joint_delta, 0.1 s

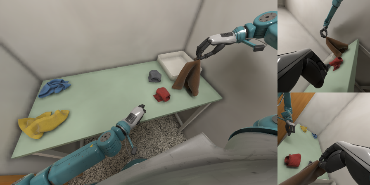R joints 46 87 -35 74 142 -76 -77, 443 -495 1065, 19 28 -94, 52 78 34, 0, tips 17 42 122, 22 55 124, 4 54 124. L joints 35 20 -81 113 -26 -32 57, 350 -143 882, 37 -56 -74, -40 62 -67, 0, tips 21 -44 80, 17 -48 125, 6 -44 75. Torso joints 308. Base. Head -22 52. Camera 138 -28 1356, 57 -23 -79, -38 -93 0

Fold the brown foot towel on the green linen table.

R478553490528607554484500t500513494i499491496m500496498 Lt500500500i500500500m500500501 B500500500 E501500
